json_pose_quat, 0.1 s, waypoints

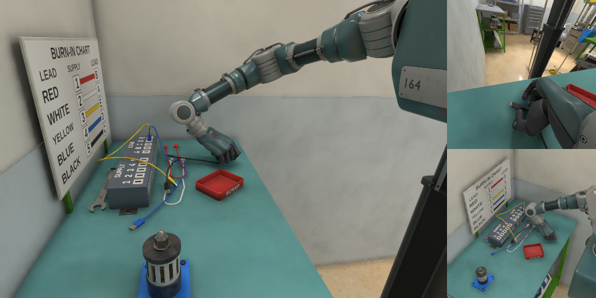R 359 -407 830, -28 -37 -89, -80 59 0, 13, tips 17 27 106, 17 67 108, 7 43 74, -10 40 66, -21 39 60. Base. Camera 516 367 1194, -17 -91 -39, -98 17 4
{"arm": {"position": [0.359, -0.407, 0.830], "rotation": [0.211, 0.439, -0.867, 0.104], "gripper": 0.013, "thumb": [0.017, 0.027, 0.106], "index": [0.017, 0.067, 0.108], "middle": [0.007, 0.043, 0.074], "ring": [-0.010, 0.040, 0.066], "little": [-0.021, 0.039, 0.060]}, "base": [0.000, 0.000, 0.000]}

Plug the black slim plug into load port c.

{"arm": {"position": [0.355, -0.412, 0.826], "rotation": [0.210, 0.436, -0.869, 0.108], "gripper": 0.011, "thumb": [0.017, 0.027, 0.107], "index": [0.017, 0.066, 0.108], "ring": [-0.010, 0.041, 0.066], "little": [-0.022, 0.040, 0.059]}}
